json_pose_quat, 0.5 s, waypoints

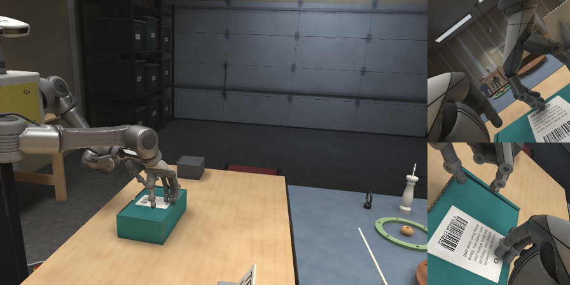R 722 -86 110, 11 -25 -96, 25 94 -22, 71, tips 12 7 134, 25 95 135, 6 94 136, -12 95 131. L 638 22 130, 54 0 -84, -84 -1 -54, 20, tips 14 -25 134, 16 -77 136, 7 -47 79, -11 -44 71. Base. Camera 1092 -969 601, -21 93 -29, 97 23 4
{"right": {"position": [0.722, -0.086, 0.110], "rotation": [0.071, 0.116, 0.984, -0.118], "gripper": 0.071, "thumb": [0.012, 0.007, 0.134], "index": [0.025, 0.095, 0.135], "middle": [0.006, 0.094, 0.136], "ring": [-0.012, 0.095, 0.131]}, "left": {"position": [0.638, 0.022, 0.130], "rotation": [0.199, -0.681, 0.676, -0.200], "gripper": 0.020, "thumb": [0.014, -0.025, 0.134], "index": [0.016, -0.077, 0.136], "middle": [0.007, -0.047, 0.079], "ring": [-0.011, -0.044, 0.071]}, "base": [0.000, 0.000, 0.000]}

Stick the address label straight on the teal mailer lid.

{"right": {"position": [0.699, -0.090, 0.103], "rotation": [0.069, 0.116, 0.982, -0.131], "gripper": 0.069, "index": [0.025, 0.092, 0.136]}, "left": {"position": [0.638, 0.025, 0.103], "rotation": [0.197, -0.684, 0.675, -0.195], "thumb": [0.015, -0.024, 0.134], "index": [0.016, -0.076, 0.136], "ring": [-0.011, -0.044, 0.070]}}
